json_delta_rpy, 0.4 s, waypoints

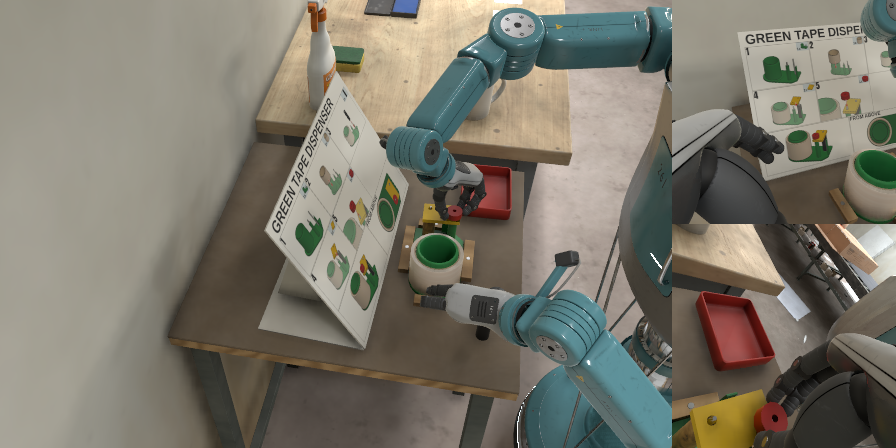R 458 -95 107, 0 0 -100, -91 -42 0, 24, tips 15 26 124, 24 65 126, 7 65 126. L 475 163 177, -12 -61 -78, -98 20 0, 96, tips 15 12 123, 21 -106 124, 4 -106 125. Base. Camera 653 776 989, 2 -69 -72, -100 0 -3

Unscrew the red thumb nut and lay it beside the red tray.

{"right": {"position": {"x": 0.0, "y": -0.1, "z": 1.4}, "rotation": {"roll": 0.1, "pitch": -0.5, "yaw": -25.3}, "grip": 0.40, "thumb": {"thumb_x": -0.1, "thumb_y": -6.1, "thumb_z": -0.5}, "index": {"index_x": -1.0, "index_y": 9.3, "index_z": -0.4}, "middle": {"middle_x": 0.0, "middle_y": 7.8, "middle_z": -0.9}}, "left": {"position": {"x": -0.2, "y": -0.1, "z": -0.2}, "thumb": {"thumb_x": 0.1, "thumb_y": 0.1, "thumb_z": 0.0}, "index": {"index_x": -0.2, "index_y": 0.4, "index_z": 0.0}, "middle": {"middle_x": -0.1, "middle_y": -0.2, "middle_z": 0.0}}}
